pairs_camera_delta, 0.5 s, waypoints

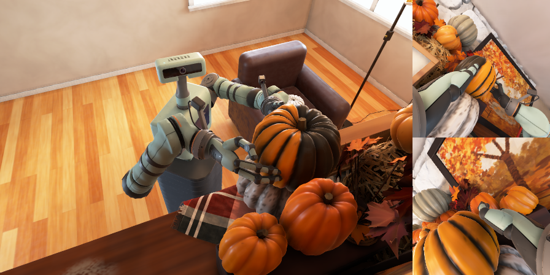R 119 30 504, 99 -10 8, 13 68 -72, 5, tips 45 75 60, 18 90 104, 4 94 106. L 127 -48 646, -80 32 -50, -58 -26 77, 24, tips 47 -87 63, 22 -121 81, 2 -127 88. Camera 2209, -3 -66 -75

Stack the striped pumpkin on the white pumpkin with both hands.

R: position x=+3 y=-2 z=+3 rotation rx=+0.2 ry=-0.7 rz=-0.4 grip=-5 thumb thumb_x=+0 thumb_y=+0 thumb_z=+0 index index_x=-1 index_y=-10 index_z=+3 middle middle_x=-1 middle_y=-11 middle_z=+3 | L: position x=-5 y=+0 z=+1 rotation rx=+0.2 ry=+1.5 rz=+0.7 grip=-2 thumb thumb_x=+0 thumb_y=+0 thumb_z=+0 index index_x=+0 index_y=+0 index_z=+0 middle middle_x=+1 middle_y=+4 middle_z=+4
